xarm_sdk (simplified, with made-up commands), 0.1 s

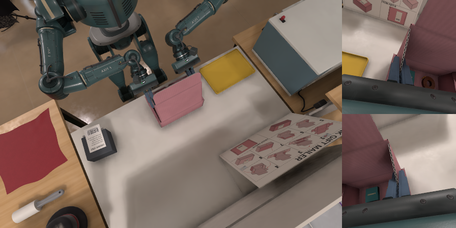R 527 -36 1021, 81 -4 -58, -6 -100 -2, 2. L 528 172 1020, 81 5 -58, 8 -100 3, 2. Base. Camera 845 -88 1826, -29 11 -95, 48 87 -4
right.set_servo_cartesian([526.9, -35.9, 1020.9, -178.2, -54.2, -4.9])
right.set_gripper_position(17)
left.set_servo_cartesian([528.3, 172.3, 1019.7, 177.4, -54.5, 6.5])
left.set_gripper_position(17)
base.move(0.0, 0.0, 0.0)

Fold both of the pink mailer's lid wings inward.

right.set_servo_cartesian([513.5, -37.7, 1004.9, -175.2, -65.3, -7.4])
right.set_gripper_position(3)
left.set_servo_cartesian([514.2, 172.4, 1005.8, 173.3, -64.8, 10.0])
left.set_gripper_position(0)
base.move(0.1, 0.0, 0.0)
